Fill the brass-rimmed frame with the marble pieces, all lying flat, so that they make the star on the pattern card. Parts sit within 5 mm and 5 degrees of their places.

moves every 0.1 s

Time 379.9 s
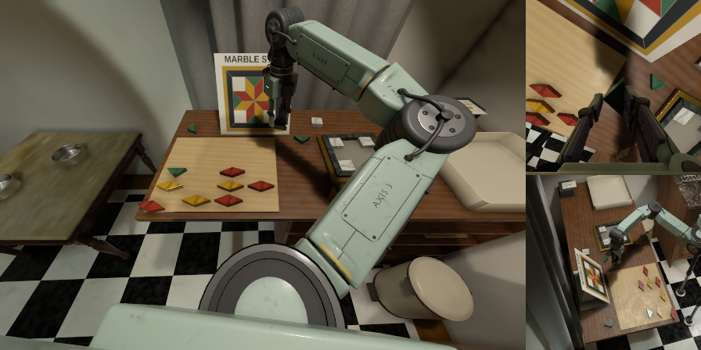C552 R514589378500600500587500549033e564547304

R554500494500508499500
R554500495500508499500
R556500496500508500500
R555500497500507500500
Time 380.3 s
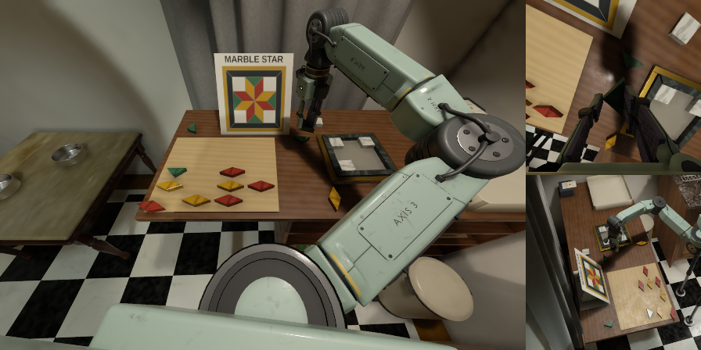C552 R537589375499600500592501539033e572548294

R554500497500507499500
R554500497500507499500
R555500497500508500500
R555500496500508500500
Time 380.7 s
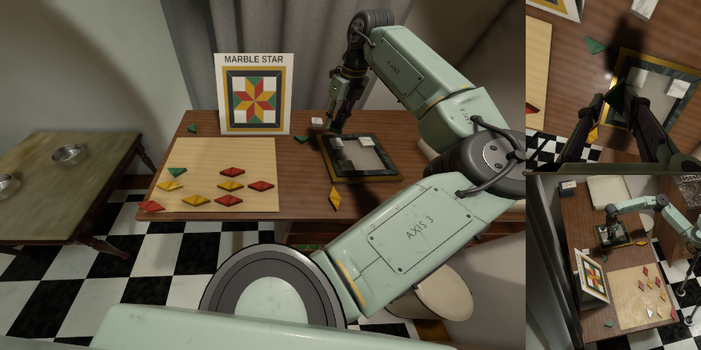C552 R561589374499600500596501528033e576549288

R555501496500508499500
R555502495500507499500
R554505494500507499500
R554510493500508499500
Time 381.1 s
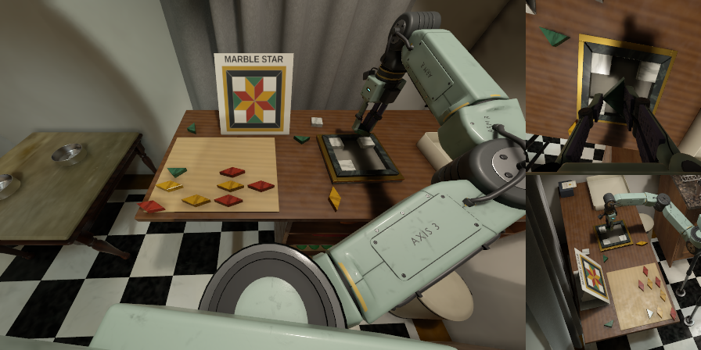C552 R585590372499600500598501517033e578550284

R549518493500508499500
R542524493501507499500
R529530495501506499500
R518531497500505499500
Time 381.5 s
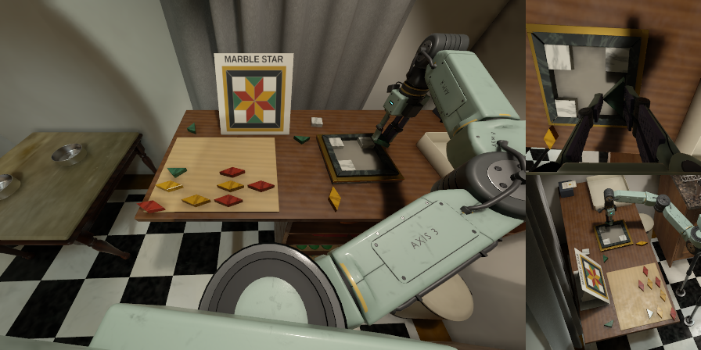C552 R603600369500600500600500507033e580556283

R506524499
R501516500500501500500
R499509500
R500505500
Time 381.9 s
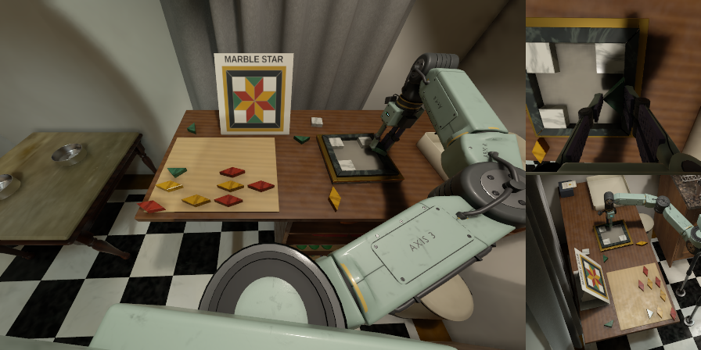C552 R605608368500600500600500504033e582559282

R500502500
hold
hold
R500502500
